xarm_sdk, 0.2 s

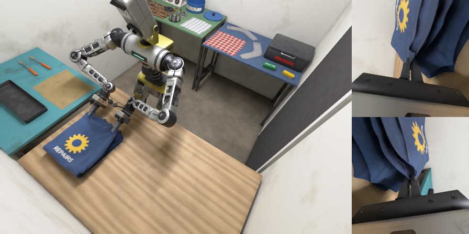R 458 -126 864, 90 1 -43, 43 1 90, 6. L 456 76 864, 91 1 -42, -42 -1 -91, 5. Base. Camera 782 662 1841, -53 -29 -80, -57 82 8
right.set_servo_cartesian([457.7, -125.9, 863.9, 115.5, 0.1, 91.0])
right.set_gripper_position(47)
left.set_servo_cartesian([455.6, 76.4, 863.5, -115.1, 0.0, -89.1])
left.set_gripper_position(39)
base.move(0.0, 0.0, 0.0)

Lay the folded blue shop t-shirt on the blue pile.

right.set_servo_cartesian([453.0, -126.7, 858.7, 112.6, 0.2, 91.0])
left.set_servo_cartesian([450.4, 75.2, 858.7, -112.4, -0.1, -88.8])
left.set_gripper_position(0)
base.move(-0.1, 0.0, 0.0)
